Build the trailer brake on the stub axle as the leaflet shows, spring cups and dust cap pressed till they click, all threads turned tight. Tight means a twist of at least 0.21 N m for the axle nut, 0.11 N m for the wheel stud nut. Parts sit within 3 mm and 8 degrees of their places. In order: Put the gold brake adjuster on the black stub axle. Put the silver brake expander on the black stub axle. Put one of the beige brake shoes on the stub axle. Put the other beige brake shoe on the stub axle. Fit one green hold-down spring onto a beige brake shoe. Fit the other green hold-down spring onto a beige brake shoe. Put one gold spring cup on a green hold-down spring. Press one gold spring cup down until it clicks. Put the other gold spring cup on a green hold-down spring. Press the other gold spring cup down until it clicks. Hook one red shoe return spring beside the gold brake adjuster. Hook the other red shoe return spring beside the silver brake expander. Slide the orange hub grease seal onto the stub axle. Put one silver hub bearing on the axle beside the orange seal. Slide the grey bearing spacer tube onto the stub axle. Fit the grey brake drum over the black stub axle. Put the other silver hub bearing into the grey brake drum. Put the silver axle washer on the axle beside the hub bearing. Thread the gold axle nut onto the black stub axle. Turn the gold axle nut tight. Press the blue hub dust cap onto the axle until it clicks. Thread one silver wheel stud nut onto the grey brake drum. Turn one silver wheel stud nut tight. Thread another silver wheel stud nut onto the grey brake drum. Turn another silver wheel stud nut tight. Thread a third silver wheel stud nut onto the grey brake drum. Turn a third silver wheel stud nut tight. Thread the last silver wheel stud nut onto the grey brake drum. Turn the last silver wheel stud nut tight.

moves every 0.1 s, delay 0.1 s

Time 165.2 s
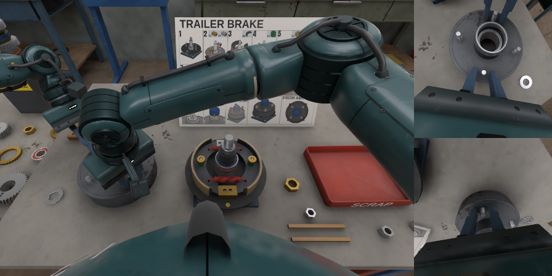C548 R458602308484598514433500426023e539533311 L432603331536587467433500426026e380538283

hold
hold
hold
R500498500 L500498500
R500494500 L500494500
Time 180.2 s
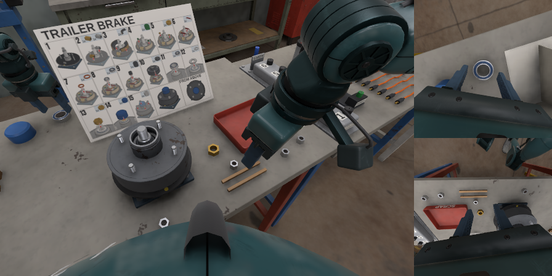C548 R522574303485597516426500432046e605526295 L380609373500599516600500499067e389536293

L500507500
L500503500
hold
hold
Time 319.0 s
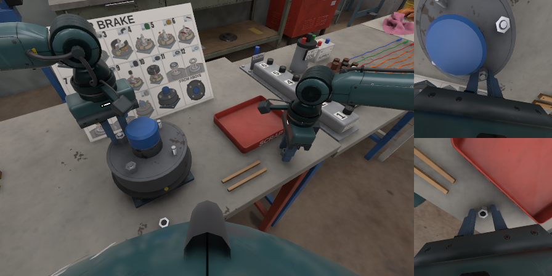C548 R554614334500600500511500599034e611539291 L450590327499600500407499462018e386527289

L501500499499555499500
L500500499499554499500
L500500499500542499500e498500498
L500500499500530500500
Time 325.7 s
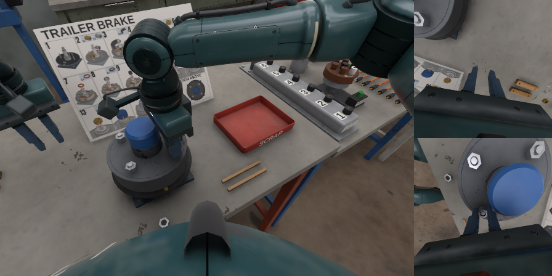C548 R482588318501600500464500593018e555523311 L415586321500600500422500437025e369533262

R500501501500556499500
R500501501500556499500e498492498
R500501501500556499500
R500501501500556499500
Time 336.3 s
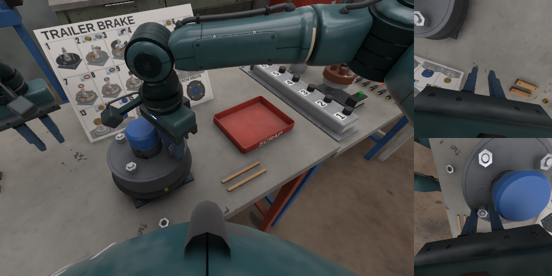C548 R482589318501600501422500563025e556527312 L415587322500600500422500437025e369533262

R500500500499446500500
R499499500500445501500
R500500500500445501500e503505501
R500501500500449500500
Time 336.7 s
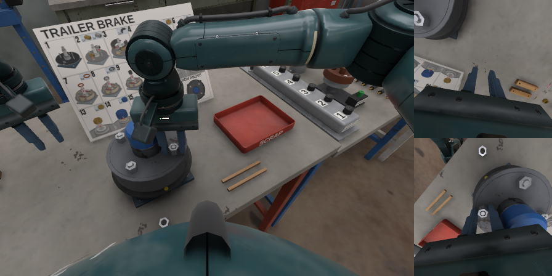C548 R482588318500600501401500484025e557529312 L415586322500600500422500437025e369533262

R500500500500468500500
R500500500500489500500
R500500500
hold
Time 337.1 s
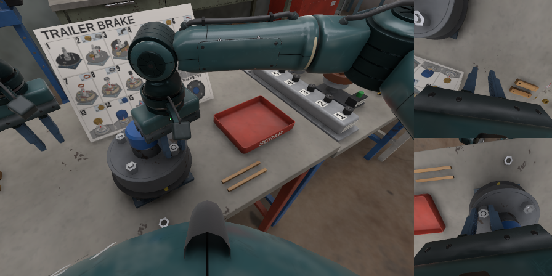C548 R483589318499600501420500440025e557530312 L415587322500600500422500437025e369533262

R500500500500502500488
R500500500500513500500
R500500500500526500500
R501500500500539500500e500493499
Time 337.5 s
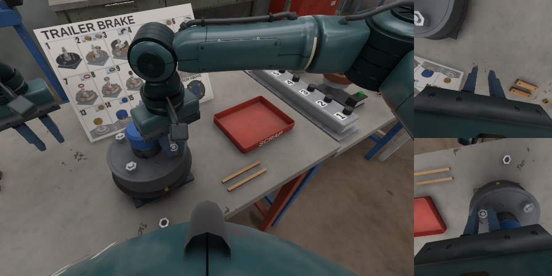C548 R482589318499600501415500447018e557530312 L415587322500600500422500437025e369533262

R501500500500550500500
R501500500500554499500
R500500500500555499500
R500500500501555499500e497493499
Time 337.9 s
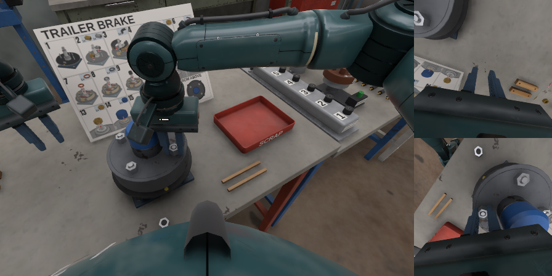C548 R482589318500600501403500524018e557528312 L415586322500600500422500437025e369533262

R500500500501554499500
R500500500500554499500e497494499
R500500500500555500500
R500500500500555499500e498491498
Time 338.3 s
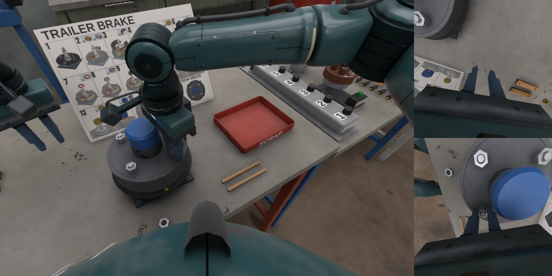C548 R482589318501600501444500583018e556526312 L415587322500600500422500437025e369533262

R500500500500555499500
R500500500501554500500
R500500500500555500500
R500500500500554499500e498492498
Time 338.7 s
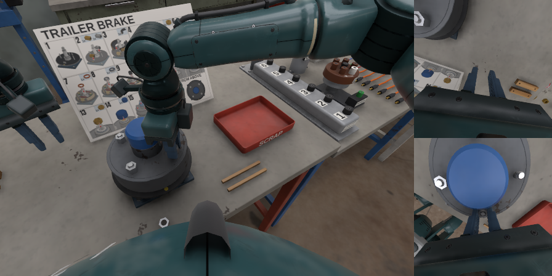C548 R483589318501600500524500597018e555523311 L415586322500600500422500437025e369533262

R500500500500555499500
R500500500500555500500
R500500501501555500500e498491498
R500500501500554499500
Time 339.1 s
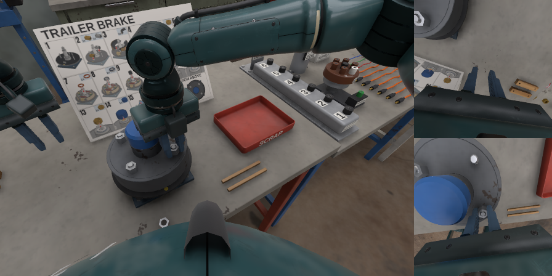C548 R483589318500600499588500547018e555520311 L415586322500600500422500437025e369533262

R500500501500554499500e497487496
R500500501501555499500
R500500501501555499500
R500500501501555499500
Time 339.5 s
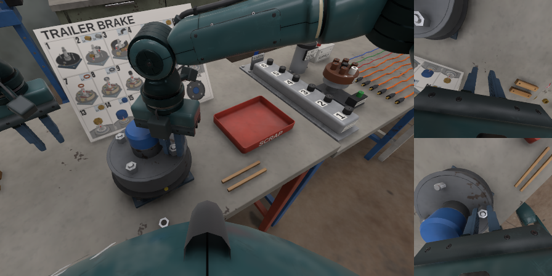C548 R482589318499600498594500466018e554515309 L415586322500600500422500437025e369533262

R500500501501554499500e496486495
R500500501500555500500
R500500501500551500500
R500500501501531499500e495490495
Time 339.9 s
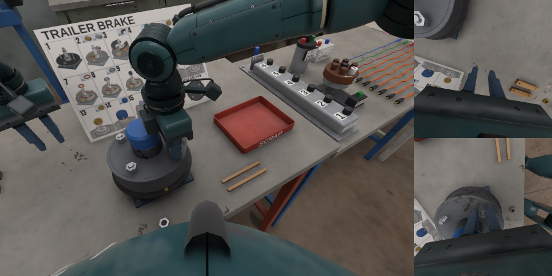C548 R482589318498600499538500407018e553511308 L415587322500600500422500437025e369533262

hold
R500500501500502500500
hold
R500500501500498500510
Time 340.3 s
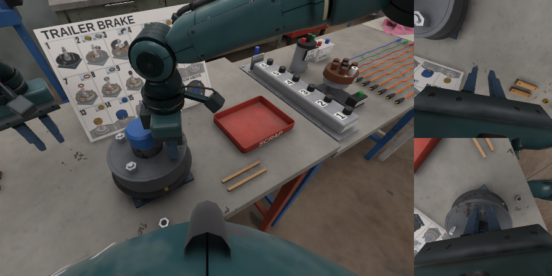C548 R482589318498600500510500401018e552508306 L415586322500600500422500437025e369533262

R500500501500487500507
R500500500500474500500
R500500499500460500500
R500500499500450500500e502510504
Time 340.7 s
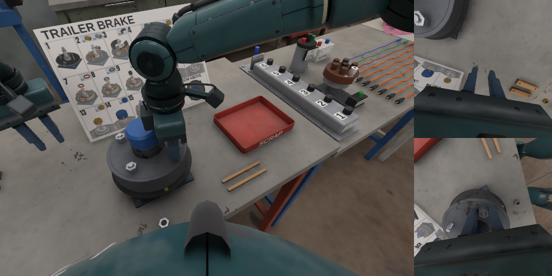C548 R482589318498600500530500405025e553510307 L415586322500600500422500437025e369533262

R500500500500447500500
R500500500500446500500
R500500500500446500500e502511504
R501500500500445500500
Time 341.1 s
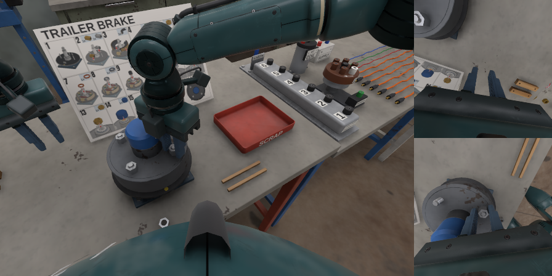C548 R482589318499600499589500454025e554515309 L415586322500600500422500437025e369533262

R501500499499446500500e501510503
R500500499499445500500
R500500500500445500500e499507502
R500500501500446500500
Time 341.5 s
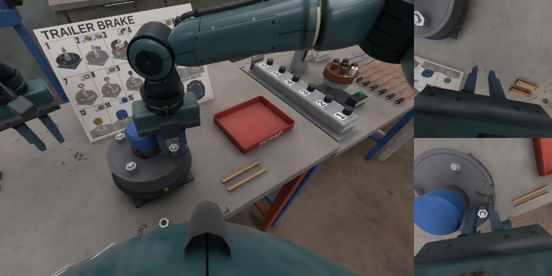C548 R483589318500600498593500536025e555520310 L415587322500600500422500437025e369533262

R500500500500445500500
R500501500500445500500e500506501
R500500500500445500500
R500500500500445500500
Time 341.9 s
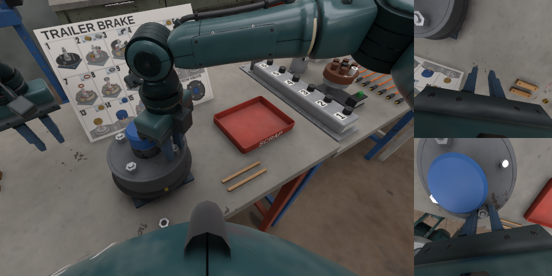C548 R483589318501600500527500596025e555523311 L415586321500600500422500437025e369533262

R500500500499445500500e501505501
R500500501499446500500
R500500500500446500500
R500500500500445501500e502505501
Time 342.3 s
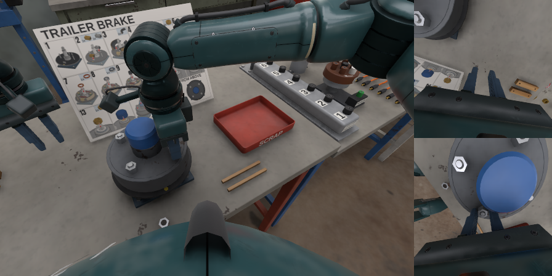C548 R482589318501600500456500590025e555525312 L415586322500600500422500437025e369533262

R500500500500445501500
R500500500500446500500
R500501500500446500500e500505501
R500500500500445500500
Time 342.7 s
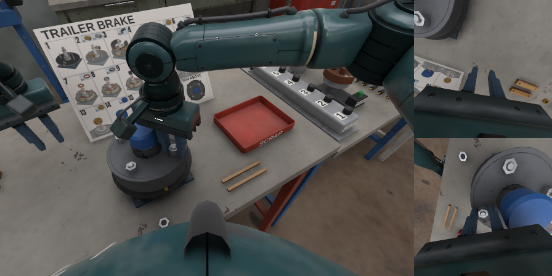C548 R482589318500600502404500528025e556528312 L415586322500600500422500437025e369533262

R500500500500445500500
R500500500499450500500e502502500
R500500500499469500500
R500500500500489500500
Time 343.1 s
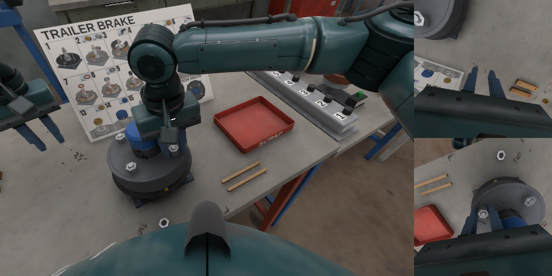C548 R482589318499600501414500449025e557530312 L415587322500600500422500437025e369533262

hold
hold
R500500500500513500488
R500500500500527500500
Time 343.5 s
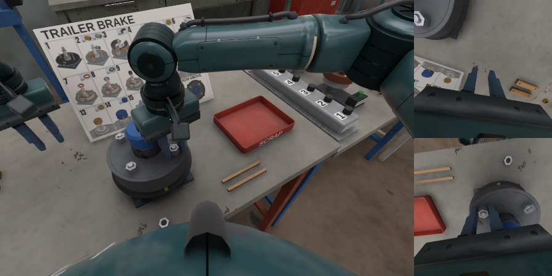C548 R483589318499600501419500441025e557530312 L415586322500600500422500437025e369533262

R500500500501540500500
R500500501501550500500e499493499
R500500501500554500500
R500500501500554499500
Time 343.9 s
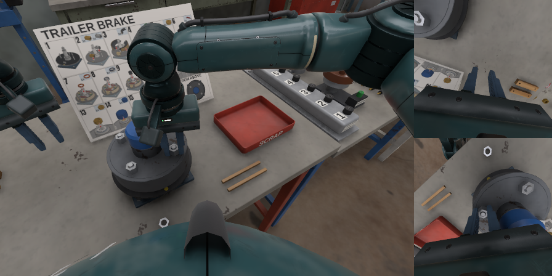C548 R482589318499600501400500495018e557529312 L415586322500600500422500437025e369533262

R500500501501555499500
R501500501501555499500e498493499
R501500500501555499500
R500500500500555499500e497493499
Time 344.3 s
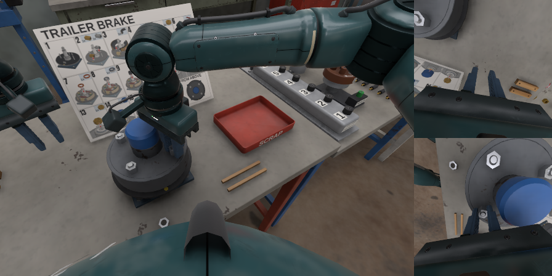C548 R482589318501600501429500570018e556527312 L415586322500600500422500437025e369533262

R500500500500555499500
R500500500500555499500
R500500500500555500500e499492498
R500500500500554500500
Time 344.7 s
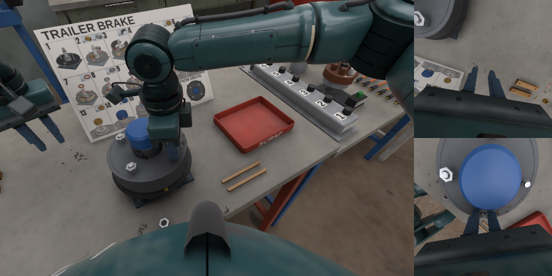C548 R482590318501600500505500600018e555525312 L415587322500600500422500437025e369533262

R500500500500555499500
R500500500500554499500e499491498
R500500500500554499500
R500500500501555499500
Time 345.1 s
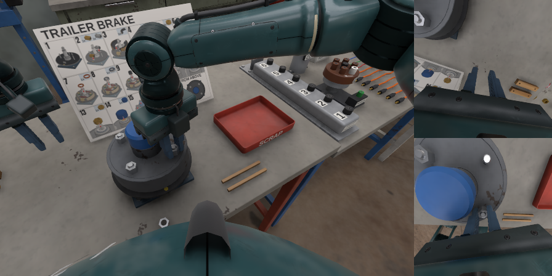C548 R482589318501600499577500564018e555521311 L415586322500600500422500437025e369533262

R500500500501554500500e499492498
R500500500500555500500
R500500500500554499500e497488496
R500500500501555499500
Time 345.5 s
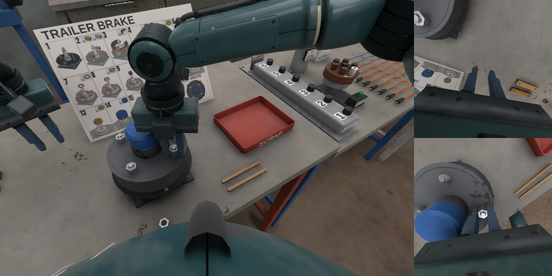C548 R483590318499600498599500486018e555518310 L415587322500600500422500437025e369533262

R499500500501555499500
R499500500500554500500e496486495
R499500501500554500500
R499500501501551499500
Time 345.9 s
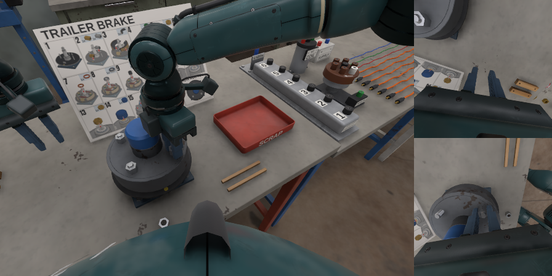C548 R482589318498600499555500417018e553512308 L415586322500600500422500437025e369533262

R499500501501531500500
R499500501500511500500
hold
hold
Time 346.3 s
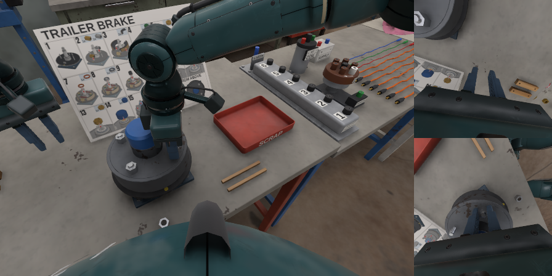C548 R482590318499600500510500400018e552509307 L415586322500600500422500437025e369533262

R499500500500487500510
R499500500500472500507
R500500500500458500500e504509504
R501500500500447500500
